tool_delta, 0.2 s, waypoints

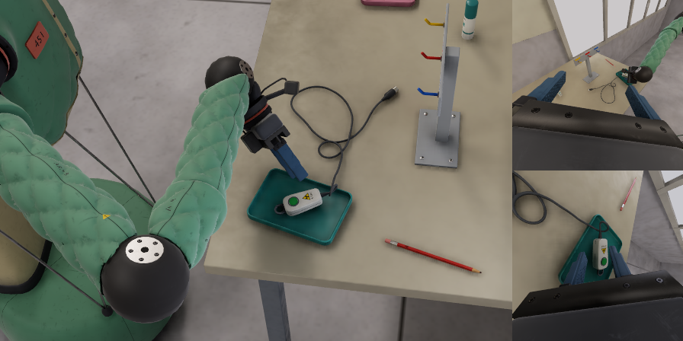R -40 1252 948, 53 69 -50, 28 -70 -66, 42. L -94 882 1390, 54 33 -77, -84 29 -46, 110. Camera 1312, -7 79 61, 100 9 0

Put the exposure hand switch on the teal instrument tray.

R497509466516495500512 L500501500
